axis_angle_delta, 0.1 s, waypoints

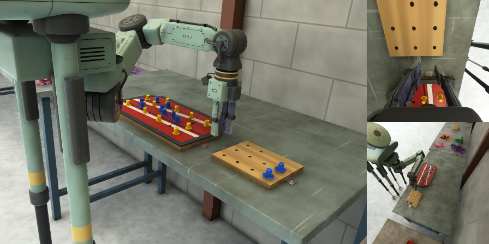R 542 -138 81, 0 1 -100, -100 1 0, 32. Base. Camera -132 -711 446, 63 68 -37, 75 -66 6

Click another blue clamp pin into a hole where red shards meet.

position: -0.9 -8.2 0.0; rotation: -0.43 -0.05 -0.90 0.5
base: 0.0 0.0 0.0
